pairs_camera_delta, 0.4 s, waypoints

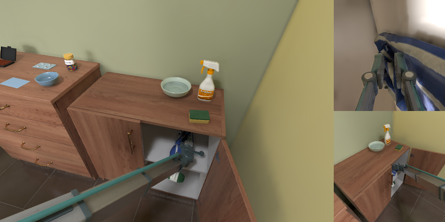R 151 195 1129, 20 -30 93, -25 91 35, 15. Base. Camera 1360, 3 -76 -65

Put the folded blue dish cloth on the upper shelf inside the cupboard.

position x=+18 y=+3 z=-24 rotation rx=-0.8 ry=+0.4 rz=-2.2 grip=+1 | base forward=+0 left=+0 turn_left=+0.0
